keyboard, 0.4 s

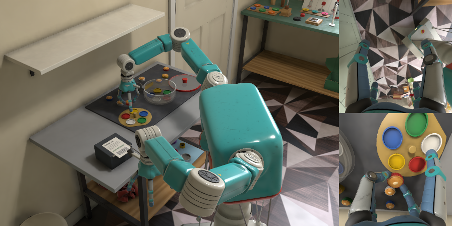R -206 1017 1556, 0 100 2, -98 0 -20, 31, tips 0 -22 123, 81 0 119, 0 23 123, -81 0 119. L -69 935 897, -1 100 0, -8 0 100, 126, tips 0 73 123, 73 0 123, 0 -73 123, -73 0 123. Base. Camera 1081, 0 57 82, 100 0 0

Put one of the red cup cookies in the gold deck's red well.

R> a11 f6 s51 q8 x15
